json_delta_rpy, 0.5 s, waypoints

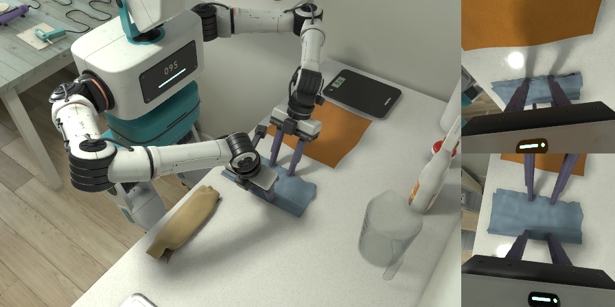R 468 -22 931, -1 36 -93, 100 3 0, 51. L 461 85 928, 0 -36 -93, 100 3 -1, 51. Base. Camera 864 -595 1837, -44 51 -74, 77 64 -3

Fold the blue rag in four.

{"right": {"position": {"x": -0.2, "y": -0.1, "z": -4.6}, "grip": 0.36}, "left": {"position": {"x": 0.1, "y": 0.9, "z": -3.5}, "rotation": {"roll": -0.1, "pitch": -0.4, "yaw": 0.3}, "grip": 0.39}, "base": {"forward": -0.1, "left": 0.0, "turn_left": 0.0}}
